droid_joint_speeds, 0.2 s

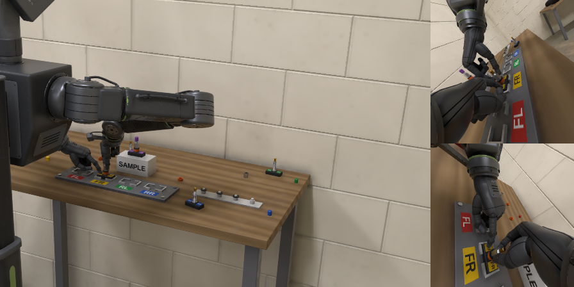R joints 81 46 -109 130 36 -53 61, 403 -59 915, 0 0 -100, 74 67 0, 3, tips 12 29 105, 14 50 105, 5 38 59, -8 34 52, -18 34 47. L joints 65 46 -102 122 32 -29 35, 390 16 877, 9 -20 -97, -41 88 -22, 0, tips 27 -65 79, 24 -92 102, 5 -34 54, -9 -32 49, -19 -31 46. Torso joints 761. Base. Camera -1047 -973 1567, 89 33 -31, 37 -93 5

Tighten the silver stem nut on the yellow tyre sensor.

[0.00, 0.00, 0.00, 0.00, 0.00, 0.00, 0.00, 0.92, -0.010, -0.053, 0.012, -0.010, 0.050, 0.012, 0.000, 0.000, 0.000, 0.000, 0.000, 0.000, 0.000, 0.000, 0.000, 0.00, 0.00, 0.00, 0.00, 0.00, 0.00, 0.00, 1.00, 0.000, 0.000, 0.000, 0.000, 0.000, 0.000, 0.000, 0.000, 0.000, 0.000, 0.000, 0.000, 0.000, 0.000, 0.000, 0.000, 0.000, 0.000, 0.00]
